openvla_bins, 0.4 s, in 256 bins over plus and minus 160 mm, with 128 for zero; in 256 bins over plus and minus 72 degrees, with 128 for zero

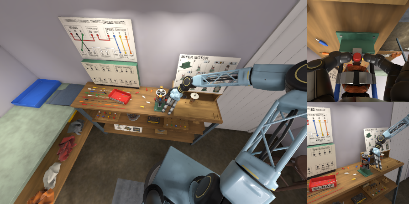R 111 -10 903, -52 45 73, -13 80 -59, 26, tips 0 -27 158, 30 125 157, 0 23 160, -30 125 157. Camera 805, 0 -58 -81

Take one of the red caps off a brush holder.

127 128 129 128 128 128 21 128 130 128 128 128 128 128 123 128 128 128 128
